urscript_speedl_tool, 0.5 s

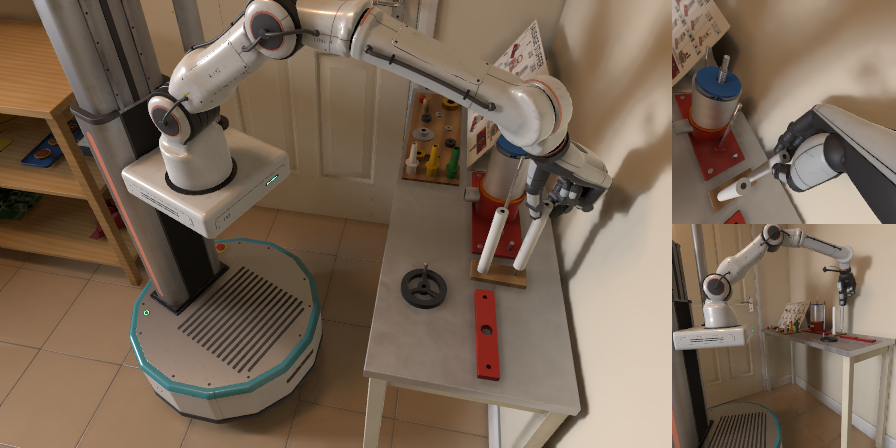R 396 634 658, 0 100 0, 94 0 34, 12, tips 22 51 176, 34 86 178, 9 82 177, -14 58 82, -31 58 75. Base. Camera 1594, -1 71 70, 100 1 0

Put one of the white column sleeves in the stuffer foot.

speedl(in_tool([0.000, 0.000, -0.048, 0.00, 0.00, 0.00]), a=5)
rq_move(255)
set_thumb([0.000, 0.000, 0.000])
set_index([0.000, 0.000, 0.000])
set_middle([0.000, 0.000, 0.000])
set_ring([-0.002, 0.004, -0.004])
set_little([0.000, 0.001, -0.003])
set_base([0.000, 0.000, 0.000])
